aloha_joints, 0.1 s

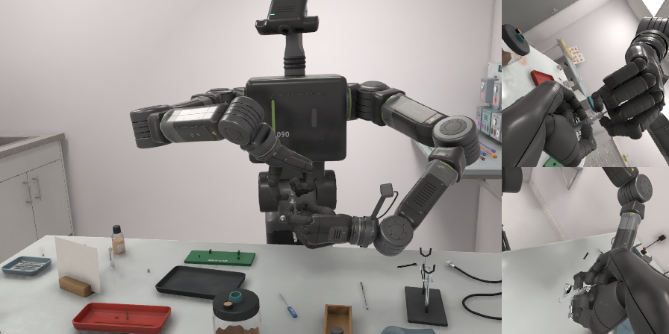R joints 89 26 -82 78 126 -81 -65, 446 -32 194, -7 5 -100, -44 89 8, 7, tips 18 31 107, 18 63 108, 6 43 74, -10 40 66, -21 40 59. L joints 78 27 -114 75 -146 -58 -38, 437 -41 176, -65 -73 21, -75 67 2, 0, tips 18 -36 106, 19 -55 108, 7 -45 62, -11 -43 55, -23 -42 51. Torso joints 370. Base. Camera 1377 -71 502, -97 -5 -24, -4 100 -4
[1.366, 0.478, -1.991, 1.311, -2.557, -1.005, -0.661, 0.00, 0.018, -0.036, 0.106, 0.019, -0.055, 0.108, 0.007, -0.045, 0.062, -0.011, -0.043, 0.055, -0.023, -0.042, 0.051, 1.545, 0.461, -1.430, 1.361, 2.191, -1.410, -1.135, 0.08, 0.018, 0.031, 0.107, 0.018, 0.063, 0.108, 0.006, 0.043, 0.074, -0.010, 0.040, 0.066, -0.021, 0.040, 0.059, 0.370, 0.000, 0.000, 0.000]

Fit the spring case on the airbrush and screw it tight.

[1.368, 0.480, -1.991, 1.315, -2.557, -1.002, -0.661, 0.00, 0.020, -0.055, 0.095, 0.024, -0.035, 0.090, 0.007, -0.045, 0.062, -0.011, -0.043, 0.055, -0.022, -0.042, 0.050, 1.573, 0.283, -1.465, 1.114, 2.260, -1.729, -1.566, 0.07, 0.017, 0.031, 0.107, 0.018, 0.062, 0.108, 0.006, 0.044, 0.074, -0.010, 0.040, 0.066, -0.021, 0.039, 0.060, 0.369, 0.000, 0.000, 0.000]
